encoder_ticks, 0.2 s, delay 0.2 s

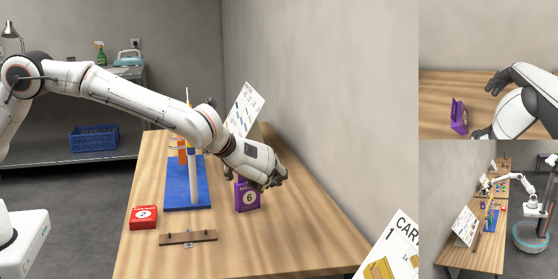R joints 14 33 80 38 50 -34, 803 4 151, 2 62 -78, 98 -16 -10, 96, tips 21 8 177, 34 125 178, 9 125 178, -14 57 94, -30 55 84. Torso joints 403. Base. Camera 605 -1061 616, 8 95 -31, 99 -10 -5
2207,2429,2961,2479,2622,1658,96,21,8,177,34,125,178,9,125,178,-14,57,94,-30,55,84,403,0,0,2048

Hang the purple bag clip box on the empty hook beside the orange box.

2217,2592,2789,2522,2805,1429,96,21,7,177,34,125,178,9,125,178,-14,57,93,-30,55,84,403,0,0,2048
